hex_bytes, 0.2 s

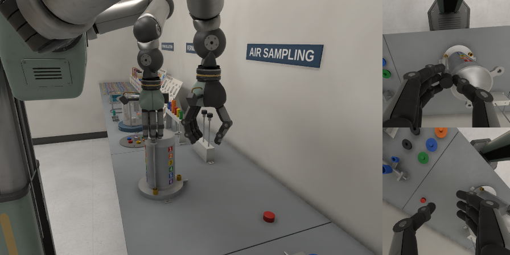R 45 231 611, 1 100 0, -91 1 41, 42, tips 0 -31 145, 23 29 147, 0 29 147, -23 28 146. L -122 280 760, -1 100 0, -22 0 98, 21, tips 0 20 145, 23 -11 145, 0 -18 147, -23 -12 145. Base. Camera 527, 1 32 95, 100 -2 0

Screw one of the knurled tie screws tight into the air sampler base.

7FF8057FE800800800AA28008008008008008008008008008008008007F281A8057FC7FAD43F5E8007DF7E380081A7F780082D7EF80081B7F7800800800
